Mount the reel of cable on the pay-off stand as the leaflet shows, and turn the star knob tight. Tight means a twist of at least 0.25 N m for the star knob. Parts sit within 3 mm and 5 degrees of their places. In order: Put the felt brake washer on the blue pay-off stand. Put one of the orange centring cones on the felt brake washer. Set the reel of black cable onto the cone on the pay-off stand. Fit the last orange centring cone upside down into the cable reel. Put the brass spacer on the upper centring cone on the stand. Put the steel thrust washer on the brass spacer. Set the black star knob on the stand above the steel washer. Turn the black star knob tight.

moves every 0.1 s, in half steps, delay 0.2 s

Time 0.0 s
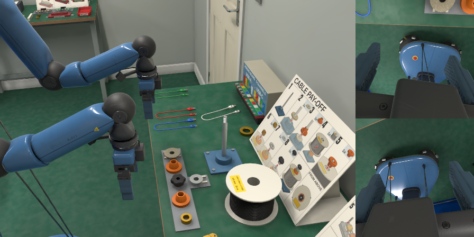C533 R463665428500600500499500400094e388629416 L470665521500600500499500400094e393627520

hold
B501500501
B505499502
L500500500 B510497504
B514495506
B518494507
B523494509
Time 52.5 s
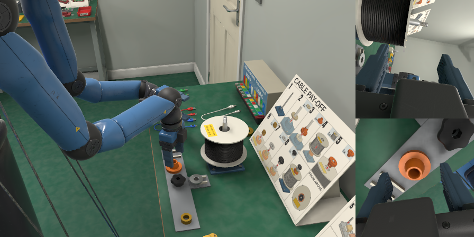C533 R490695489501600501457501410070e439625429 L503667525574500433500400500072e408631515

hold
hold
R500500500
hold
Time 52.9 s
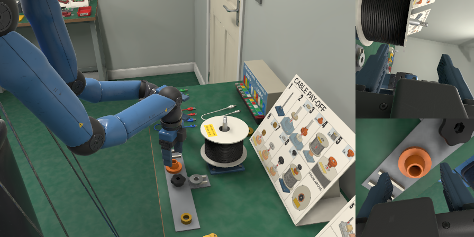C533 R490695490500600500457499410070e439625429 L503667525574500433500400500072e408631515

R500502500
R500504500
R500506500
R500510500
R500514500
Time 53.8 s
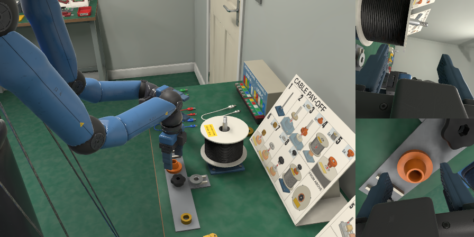C533 R490699490500600500457499410070e440625430 L503667525574500433500400500072e408631515

R502520500
R500518500
R498514500
R498510498
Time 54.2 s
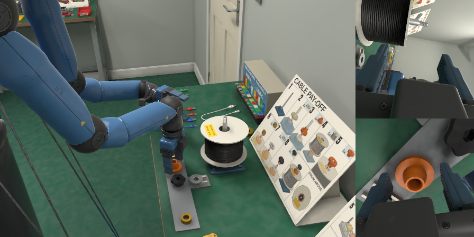C533 R490704490500600500457499410070e441624431 L503667525574500433500400500072e408631515

R498506500502500498500
hold
hold
hold
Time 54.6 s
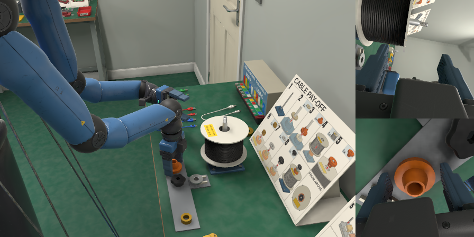C533 R489705490500600500457500410070e440624431 L503667525574500433500400500072e408631515

R500500500500500500475
hold
hold
hold
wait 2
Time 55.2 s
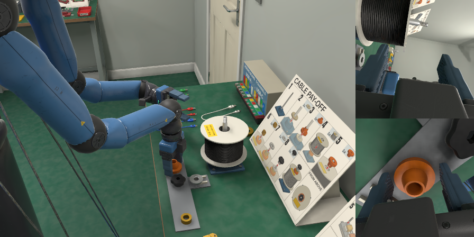C533 R490706490501600500457500410056e440624431 L503667525574500433500400500072e408631515

hold
hold
R500492500
R500484500
R500476498
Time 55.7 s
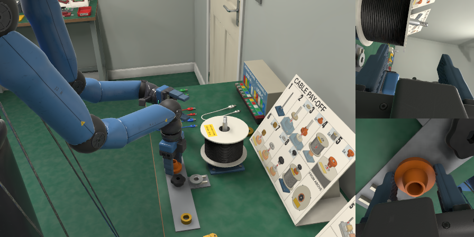C533 R490705490501600500457500410055e440624431 L503667525574500433500400500072e408631515

R500470498
R499468496
R499470496500500502500
R501478496503502504500
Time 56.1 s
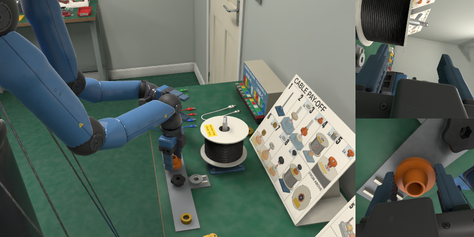C533 R489699490501600500457501410055e439625429 L503667525574500433500400500072e408631515

R502482498505504505500
R501486496510506510500
R499488496515508513500
R498486498517510515500
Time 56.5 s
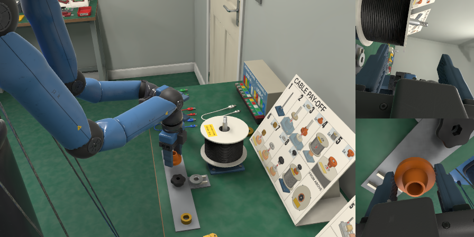C533 R490695489496600505455503411055e439626427 L503667525574500433500400500072e408631515

R496486499520510516500
R496486499520510518500
R496486499520512518500
R498484498520512516500
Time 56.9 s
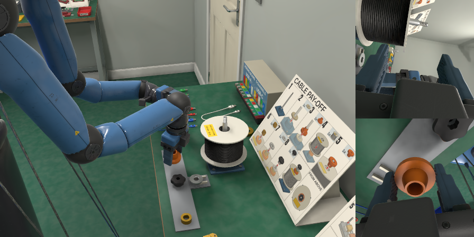C533 R489692488485597520447509416055e439627423 L503667525574500433500400500072e408631515

R498484498520510516500
R498482498520510516500 L500498498500502500500
R497480496520512518500 L499498496
R497480496520512518500 L496500493500504500500
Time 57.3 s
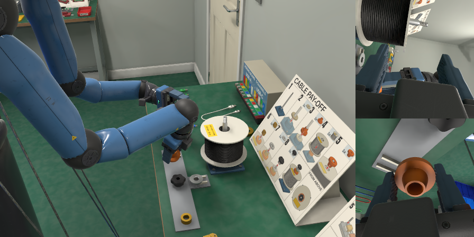C533 R488688488476590536439515423055e439628419 L503667524573500432500400500072e408631515

R499482496522512518500 L496500489500506500500
R499480496523512520500 L495498485500508500500
R499478496523512520500 L492496481500510500500
R499476496523512520500 L491494477500510500500
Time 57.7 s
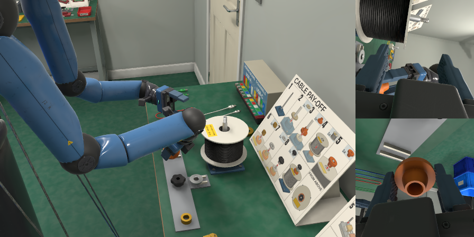C533 R488684487468578553429517431055e439628415 L502667522571500429500400500072e408631515

R499476496523512520500 L491496475500512500500
R501478496523514520500 L488496474500514500500
R501478496523514520500 L488498472500514500500
R501478496523512520500 L485496468500514500500
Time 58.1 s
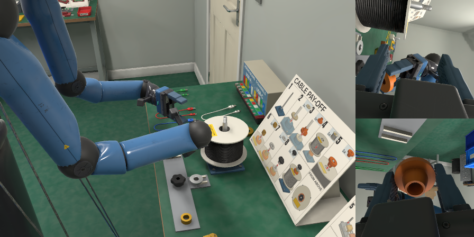C533 R488679487463562569420517442055e438629413 L500666517564500423500400500072e408631515

R501478496522512518500 L485494466500514500500
R501478496522512518500 L485494466500516500500
R503478495522512518500 L487494466500516500500
R503478495520510516500 L485494468500516500500
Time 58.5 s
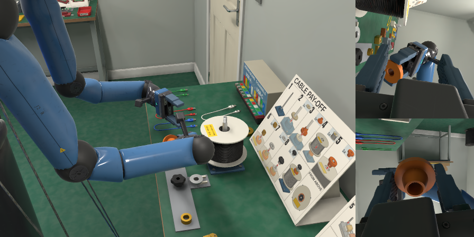C533 R488674486463544582413515453055e437629410 L497665510555500416500400500072e407631514

R501478496517510515500 L485496468500516500500
R501480496517510515500 L485494468500516500500
R501482494517510515500 L485494468500516500500
R501482494517508513500 L487496468500516500500
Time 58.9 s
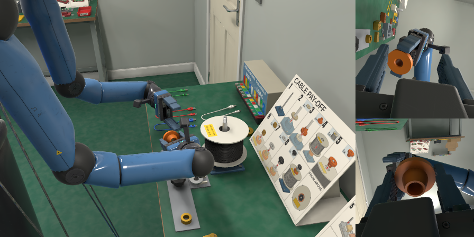C533 R489669485466527590408510462055e436629409 L494664502544500410500400500072e407631513

R501482496515508513500 L488496470500514500500
R501482496515508513500 L488494474500514500500
R501484496515508513500 L489494476500512500500
R501486496515508513500 L489494478500510498500
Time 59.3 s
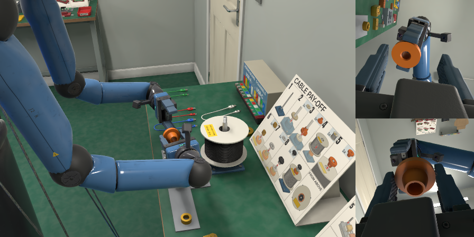C533 R489665483470513594405505469055e435630408 L491663496534500406500400500072e408631513

R501488496513508512500 L490496480500510500500
R502490498509506506500 L493496485500508500500
R502492500507502505500 L496496489500506500500
L496498493500506500500
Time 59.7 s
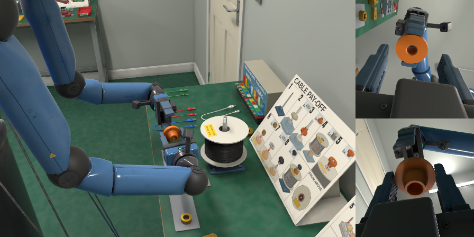C533 R490663483474501597403500474055e434630407 L489662492527500404500400500072e408631513

L497498496
hold
hold
hold
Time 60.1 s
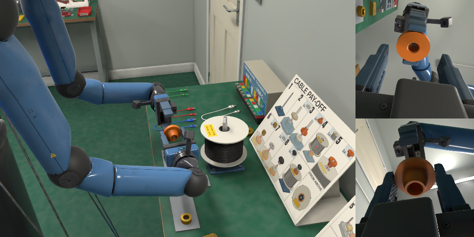C533 R490662483474499597403499474055e434630407 L488662490525500403500400500072e408631513

hold
L499500496
L501500494
L502500491
L502500489
L501500485
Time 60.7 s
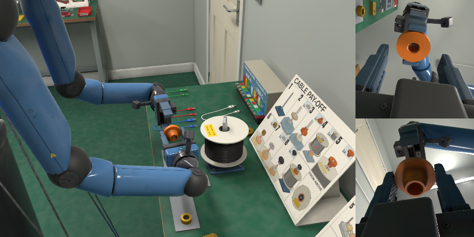C533 R490662483474499597403499474055e434630407 L489662490525500403500400500072e408631513

L503500483
L504500481500498500500
L506502480
L504502481
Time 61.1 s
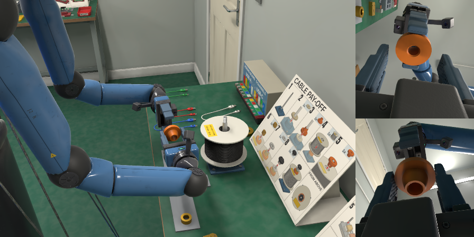C533 R490662483474499597403499474055e434630407 L489662486525500403500400500072e407631512

L505502483
L503502485
L504502489500498500500
L502502491
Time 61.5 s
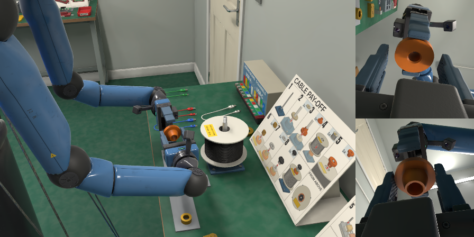C533 R490662483474499597403499474055e434630407 L490662482525500403500400500072e407632511

L501500494
hold
hold
L500498500500500500473
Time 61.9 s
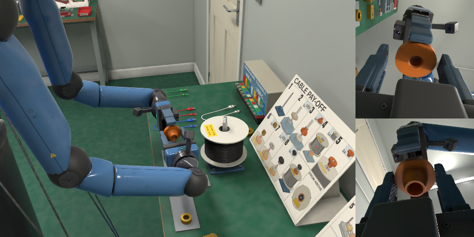C533 R490662483474499597403499474055e434630407 L491663480526500403500400500072e406632511

hold
hold
hold
hold
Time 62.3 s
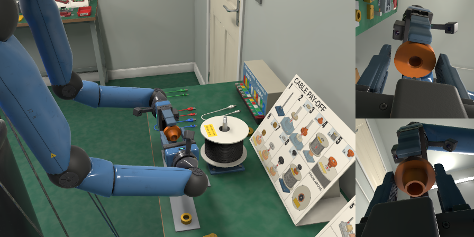C533 R490662483474500597403499474055e434630407 L491662480526500403500400500053e406632511

hold
hold
L500502500500500500490
hold
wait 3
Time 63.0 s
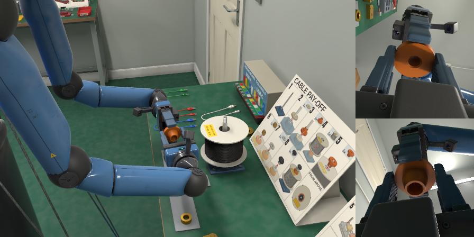C533 R490663483474500597403499474055e434630407 L491662480526500403500400500053e406632511

hold
R500498500500500500517
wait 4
L498500500
hold
R498500498
hold
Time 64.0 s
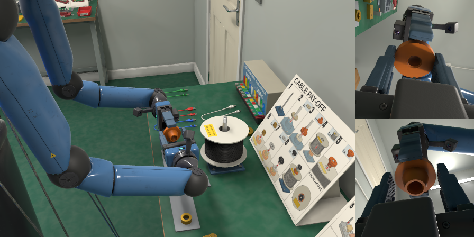C533 R490662483474500597403499474072e434630407 L491663480526500403500400500053e406632511

hold
hold
R501500496
R502500491
R505498485
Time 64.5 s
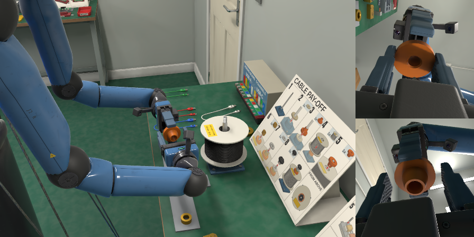C533 R490662482474500597403499474072e434630407 L490663480526500403500400500053e406632511

R506498478
R507500474
R507502474
R507500474 L502498500502500502500
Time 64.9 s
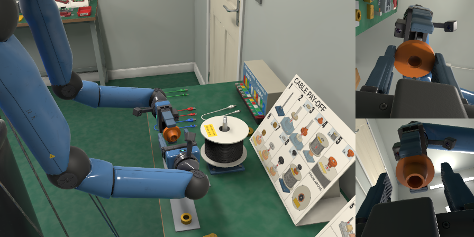C533 R491662479474500597403499474072e434630406 L490663480526500403500400500053e406632511

R507500476 L504496501506500501500
R506502478498498498500 L505494503508500500500
R504504481495498495500 L507492503511500502500
R503506483492494491500 L511488502515502505500
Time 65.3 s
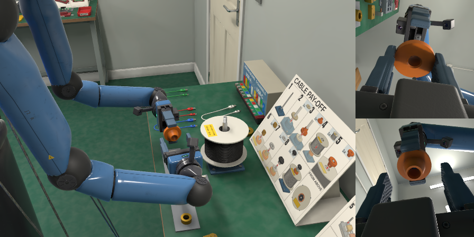C533 R492663473474500597403499474072e435630405 L491662481526503404500400497053e406632511

R499512486489492488500 L513486503519502504500
R501516487486490484500 L515486505521502504500
R501518487484488483500 L516486507522500506500
R501518485482486481500 L518484506524500505500
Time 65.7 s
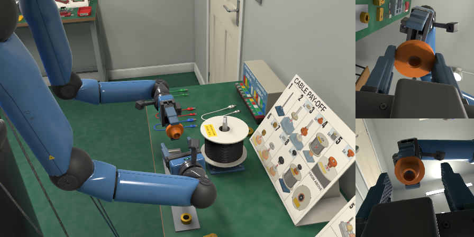C533 R493665469470509595405504470072e437629405 L494660481525516405503401484053e406632511

R501520484480486482500 L520482508526502505500
R500522482480488482500 L522484510528502506500
R500520482482488481478 L522486510528502506500
R502520481484486483500 L522486510526502507500
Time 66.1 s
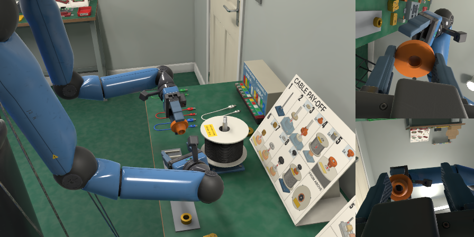C533 R493669466463527589410512459072e439629405 L498656483523535409507406465053e409631512

R502520479482488483500 L523486512526502507500
R502520479482488481500 L523490512526502505500
R503520477482486481500 L523490512526502505500
R505520476482486481500 L523490512526502505500
